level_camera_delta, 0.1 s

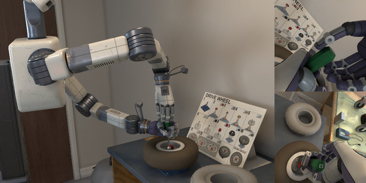R 105 455 1403, -4 94 34, 11 34 -93, 39, tips 15 19 124, 21 74 125, 4 73 126, -12 75 122, -28 76 110. L 135 510 1354, 47 3 -88, -88 -6 -47, 10, tips 9 -8 123, 20 -32 83, 5 -33 82, -9 -30 79, -18 -32 71. Base. Camera 1562, -1 24 97, 100 6 0

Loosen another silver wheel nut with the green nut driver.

R500500500500498500495t500503501i500496500m500496500r500496500l500498500 L500500500500500500501t501500500i500500500m500500500r500500499l500500500 B500500500
